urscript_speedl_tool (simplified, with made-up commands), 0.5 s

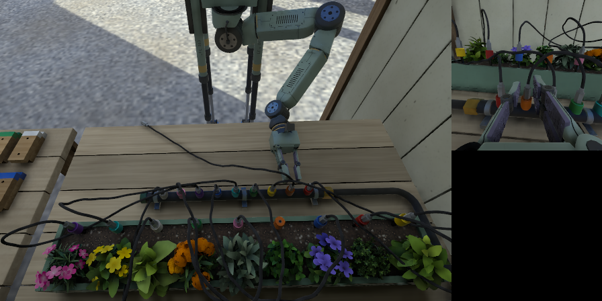R 183 618 321, 6 4 -100, -100 -6 -6, 24. Base. Camera 716, -2 83 55, 100 2 0

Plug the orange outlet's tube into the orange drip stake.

speedl(in_tool([0.024, 0.011, -0.103, 0.76, -0.29, -0.51]), a=5)
rq_move(204)
set_base([0.000, 0.000, 0.000])
